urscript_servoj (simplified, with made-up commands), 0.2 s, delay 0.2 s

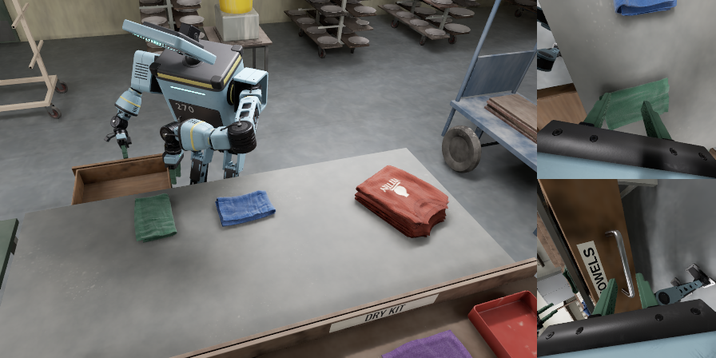R joints -44 41 19 90 -42 46 -32, 143 -464 721, 61 53 -58, -45 -37 -81, 33. L joints 109 24 -101 118 76 -84 22, 404 69 968, 20 6 -98, 93 28 21, 54. Torso joints 477. Base. Camera 1358 849 2004, -70 -27 -66, -37 93 3
right: servoj([-0.7740, 0.7212, 0.3348, 1.5734, -0.7268, 0.8104, -0.5645])
right: rq_move(178)
left: servoj([1.9061, 0.4186, -1.7634, 2.0528, 1.3226, -1.4743, 0.3863])
left: rq_move(130)
set_torso([0.477])
set_base([0.000, 0.000, 0.0000])

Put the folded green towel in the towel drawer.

right: servoj([-0.9678, 0.7687, 0.4610, 1.7714, -0.7279, 0.7049, -0.4555])
right: rq_move(162)
